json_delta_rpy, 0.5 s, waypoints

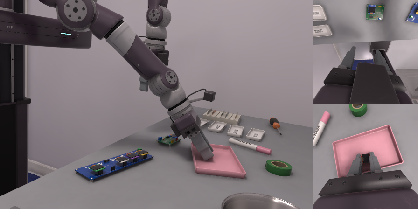R 584 201 23, 56 25 -79, 40 -91 0, 26. L 335 274 159, -3 1 -100, -11 -99 -1, 60. Camera 839 -476 284, -53 83 -20, 83 55 9

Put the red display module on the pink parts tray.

{"right": {"position": {"x": -0.4, "y": -0.3, "z": 2.5}, "rotation": {"roll": -0.1, "pitch": 0.2, "yaw": 0.0}, "grip": 0.40}, "left": {"position": {"x": 0.5, "y": 0.1, "z": -0.1}}}
